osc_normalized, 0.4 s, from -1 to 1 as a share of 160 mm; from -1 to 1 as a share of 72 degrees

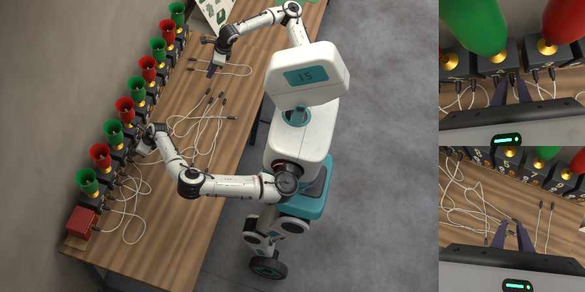R 468 -272 178, 27 5 -96, 18 -98 0, 27. L 666 128 60, 48 -2 -88, -4 -100 0, 23. Base. Camera 103 968 1804, 12 -48 -87, -96 -29 3

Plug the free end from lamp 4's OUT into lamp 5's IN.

[-0.007, 0.005, -0.006, 0.000, 0.000, 0.035, 0.59, -0.024, -0.001, 0.027, 0.000, 0.006, 0.000, 0.59, -0.002, 0.000, 0.000]
